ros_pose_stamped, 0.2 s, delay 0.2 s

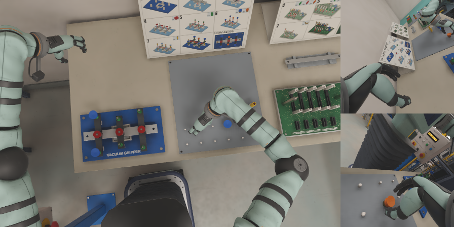R 408 -253 42, 0 0 -100, -50 87 0, 40, tips 12 13 104, 20 66 106, 5 65 105. L 662 122 296, 0 0 -100, -49 87 0, 50, tips 13 -8 105, 20 -71 106, 5 -71 106. Base. Camera 308 -125 1042, 17 -2 -99, -15 -99 0
right_pose: {position: {x: 0.4081, y: -0.2533, z: 0.0422}, orientation: {x: 0.258, y: -0.966, z: 0.000, w: 0.002}}
right_gripper: {position: 0.0405}
right_thumb: {thumb_x: 0.0123, thumb_y: 0.0126, thumb_z: 0.1043}
right_index: {index_x: 0.0200, index_y: 0.0658, index_z: 0.1056}
right_middle: {middle_x: 0.0053, middle_y: 0.0654, middle_z: 0.1049}
left_pose: {position: {x: 0.6618, y: 0.1220, z: 0.2959}, orientation: {x: -0.253, y: 0.968, z: 0.000, w: 0.002}}
left_gripper: {position: 0.0500}
left_thumb: {thumb_x: 0.0126, thumb_y: -0.0081, thumb_z: 0.1046}
left_index: {index_x: 0.0203, index_y: -0.0706, index_z: 0.1055}
left_middle: {middle_x: 0.0054, middle_y: -0.0707, middle_z: 0.1057}
base: {forward: 0.0000, left: 0.0000, turn_left: 0.000}

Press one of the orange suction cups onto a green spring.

right_pose: {position: {x: 0.4082, y: -0.2521, z: 0.0275}, orientation: {x: 0.257, y: -0.967, z: 0.000, w: 0.001}}
right_gripper: {position: 0.0407}
right_thumb: {thumb_x: 0.0125, thumb_y: 0.0120, thumb_z: 0.1043}
right_index: {index_x: 0.0204, index_y: 0.0661, index_z: 0.1056}
right_middle: {middle_x: 0.0053, middle_y: 0.0655, middle_z: 0.1048}
left_pose: {position: {x: 0.6618, y: 0.1218, z: 0.2959}, orientation: {x: -0.253, y: 0.968, z: 0.000, w: 0.002}}
left_thumb: {thumb_x: 0.0127, thumb_y: -0.0078, thumb_z: 0.1046}
left_index: {index_x: 0.0203, index_y: -0.0712, index_z: 0.1055}
left_middle: {middle_x: 0.0054, middle_y: -0.0712, middle_z: 0.1057}
